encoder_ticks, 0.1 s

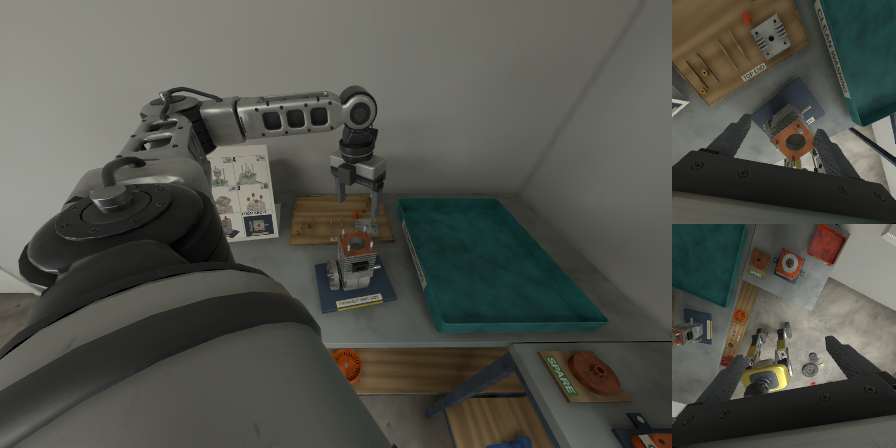R joints 159 38 -121 91 -39 107 -135, 346 -208 541, 0 0 -100, 0 -100 0, 110. L joints 87 81 -84 111 91 -89 43, 388 376 231, 6 -4 -100, 22 -97 5, 86. Torso joints 471. Base. Head 53 42. Camera 90 67 550, 45 59 -67, 80 -60 0
3859,2481,666,3081,1602,3267,516,110,3035,2967,1096,3314,3083,1036,2538,86,471,0,0,2048,2650,2527

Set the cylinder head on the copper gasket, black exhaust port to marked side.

3859,2481,665,3083,1601,3266,516,110,3042,2901,1058,3169,3068,1054,2602,86,471,0,0,2048,2650,2526
